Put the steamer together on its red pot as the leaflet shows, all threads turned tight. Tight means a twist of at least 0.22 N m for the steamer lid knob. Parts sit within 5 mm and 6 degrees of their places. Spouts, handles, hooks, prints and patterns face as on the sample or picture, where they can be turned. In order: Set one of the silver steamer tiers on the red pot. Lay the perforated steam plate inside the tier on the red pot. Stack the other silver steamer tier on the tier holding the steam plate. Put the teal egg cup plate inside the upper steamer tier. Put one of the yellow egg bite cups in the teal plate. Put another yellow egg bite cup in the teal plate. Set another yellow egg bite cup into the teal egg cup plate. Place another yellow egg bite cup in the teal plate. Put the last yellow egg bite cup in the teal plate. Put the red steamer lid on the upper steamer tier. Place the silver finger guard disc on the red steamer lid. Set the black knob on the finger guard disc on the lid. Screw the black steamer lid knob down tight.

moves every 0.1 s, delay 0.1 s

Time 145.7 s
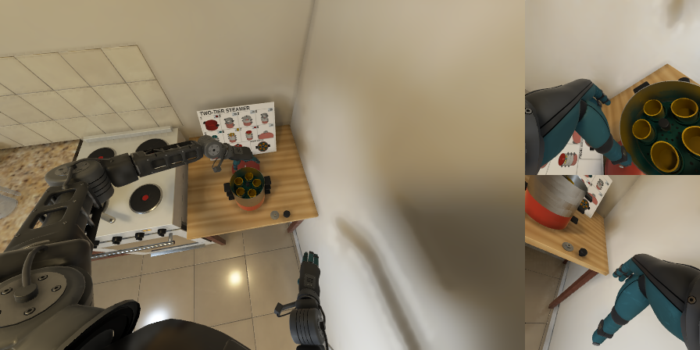C563 R542690245520598509523486596096t515488623i521606624m504606625r487607622e540630128 L484678353511599506405512471060t515504624i515402625m506457574r490460566e389601294 E525563

L497505509494489496500t500488488i500513489e502501501
L496506512493487495500t500489485i500515483e502504499
L496507512492486494500t501488488i501511485e503505499
L495507513491485493500t501488494i501510493
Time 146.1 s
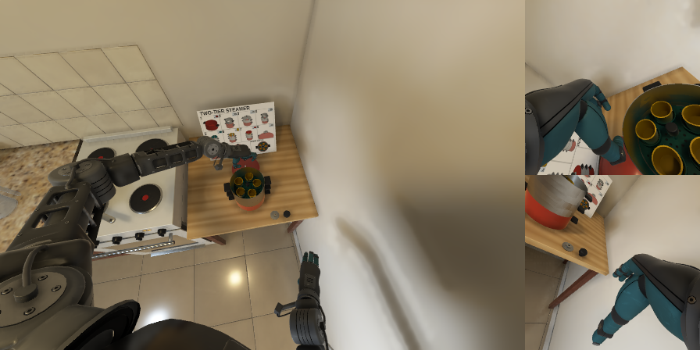C563 R542690245520598509523486596096t515488623i521606624m504606625r487607622e540630128 L482680357516599500412515455032t516486610i515421611m506457574r490460566e390601294 E525563

L495507514491484493500t501491498i501510499
L495507514492484494500t501497499i501505500
L496507513492484494500i501505500
L495507513492484494500t500501500
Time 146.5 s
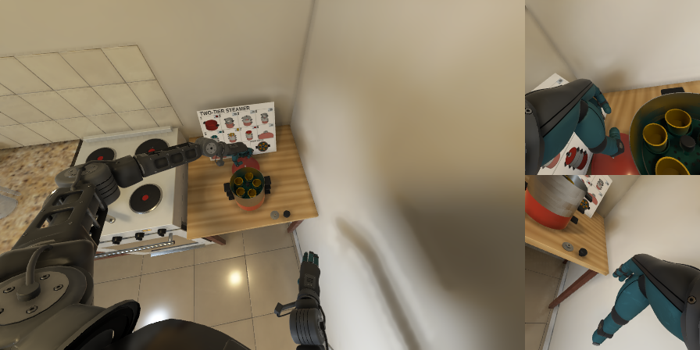C563 R542690245520598509523486596096t515488623i521606624m504606625r487607622e540630128 L481683363527596492426515435018t517476606i517431608m506457574r490460566e391604294 E525563

L495508513491485494500t500498500i500503500
L495510514491485494500t500496500
L496513515492484494500t500499500
L495520516492484494500t500498499i501504498m500500499r500500499
